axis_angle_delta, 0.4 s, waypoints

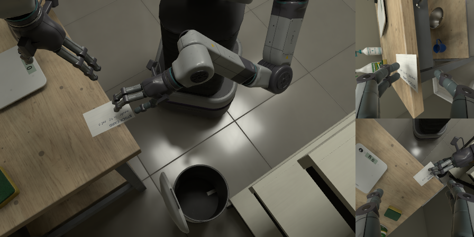R 611 -241 1118, 0 0 -100, 0 100 0, 126, tips 0 -75 146, 12 74 147, -12 74 147. L 595 -135 901, 39 -74 -55, -26 48 -83, 71, tips 0 49 146, 12 -39 147, -12 -38 147. Camera 879 70 1654, -35 -7 -94, -20 98 0

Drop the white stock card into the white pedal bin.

right position: 0.0 0.0 0.0; rotation: -0.79 -0.61 -0.03 0.1
left position: 0.2 -0.3 0.1; rotation: -0.84 -0.52 -0.12 4.2; gripper: 3.9; thumb: 0.0 -1.6 0.0; index: 0.0 1.9 0.0; middle: 0.0 1.9 0.0
